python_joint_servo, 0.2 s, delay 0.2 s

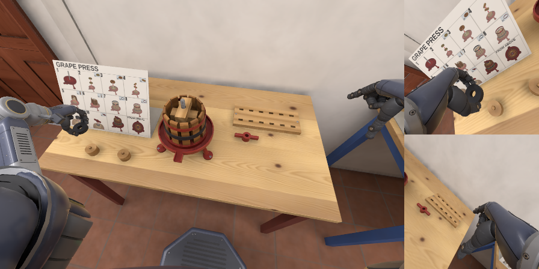R joints 73 63 -47 110 67 -90 4, 472 -335 352, 17 4 -98, 96 21 17, 72, tips 16 -12 123, 16 105 124, 6 44 74, -10 40 66, -21 39 59. L joints 82 44 -43 75 52 -77 -36, 436 563 137, 0 0 -100, -100 -2 0, 44, tips 15 -16 124, 24 -75 125, 6 -76 125, -10 -43 56, -22 -41 51. Torso joints 641. Base. Head 10 55. Camera 104 13 691, 56 10 -82, 17 -98 0
right.servo_j([1.270, 1.107, -0.820, 1.920, 1.175, -1.565, 0.077])
right.gripper.move(0.072)
right.move_thumb(0.016, -0.012, 0.123)
right.move_index(0.016, 0.105, 0.124)
right.move_middle(0.006, 0.044, 0.074)
right.move_ring(-0.010, 0.040, 0.066)
right.move_little(-0.021, 0.039, 0.059)
left.servo_j([1.437, 0.769, -0.752, 1.315, 0.903, -1.351, -0.627])
left.gripper.move(0.044)
left.move_thumb(0.015, -0.016, 0.124)
left.move_index(0.024, -0.075, 0.125)
left.move_middle(0.006, -0.076, 0.125)
left.move_ring(-0.010, -0.043, 0.056)
left.move_little(-0.022, -0.041, 0.051)
torso.move(0.641)
base.move(0.000, 0.000, 0.000)
head.move(0.175, 0.960)

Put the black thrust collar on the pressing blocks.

right.servo_j([1.272, 1.102, -0.822, 1.923, 1.173, -1.564, 0.075])
right.move_thumb(0.016, -0.013, 0.123)
right.move_index(0.016, 0.107, 0.124)
left.servo_j([1.371, 0.809, -0.780, 1.533, 0.956, -1.518, -0.493])
left.gripper.move(0.029)
left.move_thumb(0.017, -0.037, 0.120)
left.move_index(0.023, -0.064, 0.123)
left.move_middle(0.006, -0.065, 0.122)
left.move_little(-0.021, -0.041, 0.051)
torso.move(0.642)
